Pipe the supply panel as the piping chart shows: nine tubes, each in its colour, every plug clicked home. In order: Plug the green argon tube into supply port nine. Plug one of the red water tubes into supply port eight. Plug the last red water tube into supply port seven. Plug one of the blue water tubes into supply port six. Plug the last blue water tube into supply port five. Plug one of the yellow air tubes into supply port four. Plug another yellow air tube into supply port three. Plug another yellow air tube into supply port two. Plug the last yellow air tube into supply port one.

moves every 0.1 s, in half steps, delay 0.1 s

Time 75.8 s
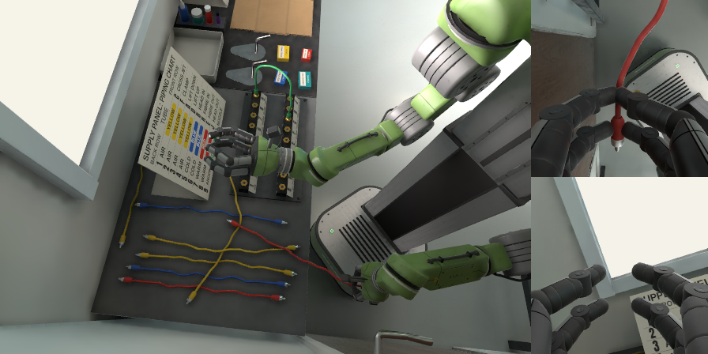C567 R472660334402483510504530595023t519481646i518519647m482519647r482481646e599683367 L570732267496600500511500599000t518501645i518493647m482488646r482509645e647681280

hold
hold
hold
hold
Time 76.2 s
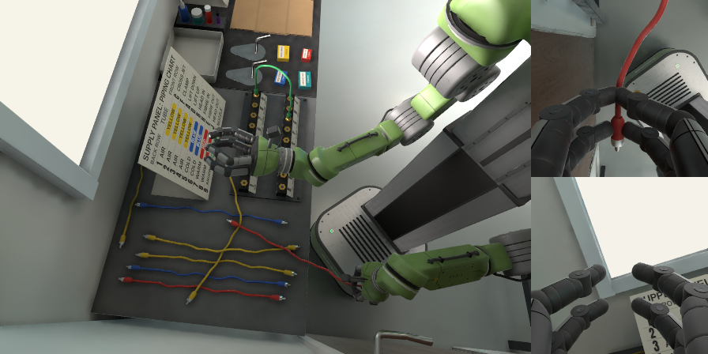C567 R472660334402483510504530595023t519481646i518519647m482519647r482481646e599683367 L570732267496600500511500599000t518501645i518493647m482488646r482509645e647681280

hold
hold
hold
hold
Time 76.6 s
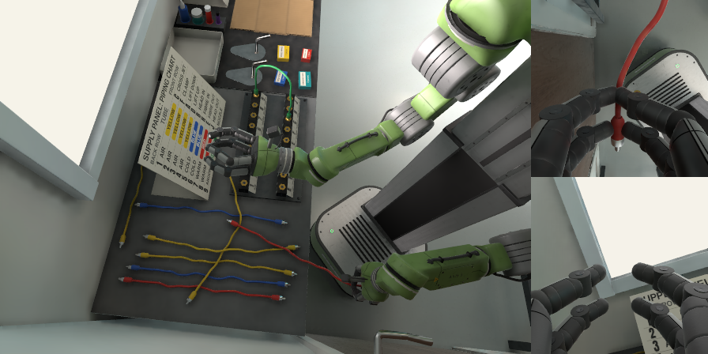C567 R472660334402483510504530595023t519481646i518519647m482519647r482481646e599683367 L570732267496600500511500599000t518501645i518493647m482488646r482509645e647681280

hold
hold
hold
hold
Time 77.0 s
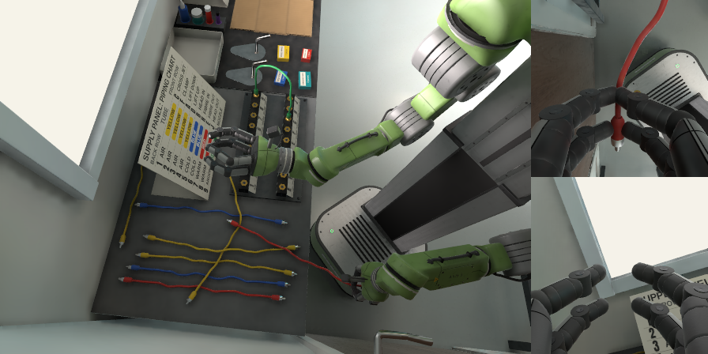C567 R472660334402483510504530595023t519481646i518519647m482519647r482481646e599683367 L570732267496600500511500599000t518501645i518493647m482488646r482509645e647681280

hold
hold
hold
hold
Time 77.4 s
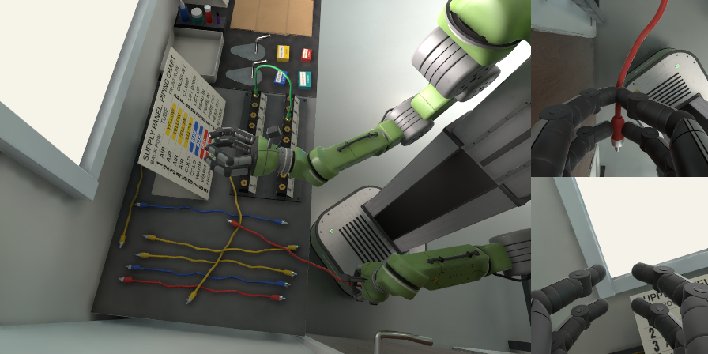C567 R472660334402483510504530595023t519481646i518519647m482519647r482481646e599683367 L570732267496600500511500599000t518501645i518493647m482488646r482509645e647681280

hold
hold
hold
hold
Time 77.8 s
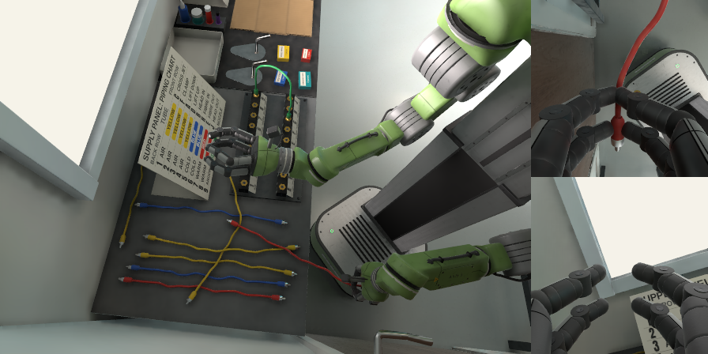C567 R472660334402483510504530595023t519481646i518519647m482519647r482481646e599683367 L570732267496600500511500599000t518501645i518493647m482488646r482509645e647681280

hold
hold
hold
hold
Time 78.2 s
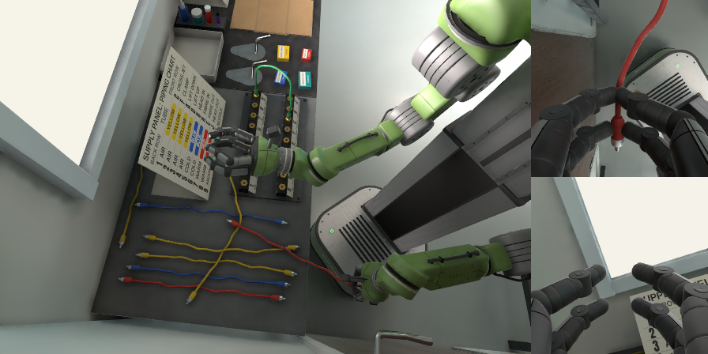C567 R472660334402483510504530595023t519481646i518519647m482519647r482481646e599683367 L570732267496600500511500599000t518501645i518493647m482488646r482509645e647681280

hold
hold
hold
hold
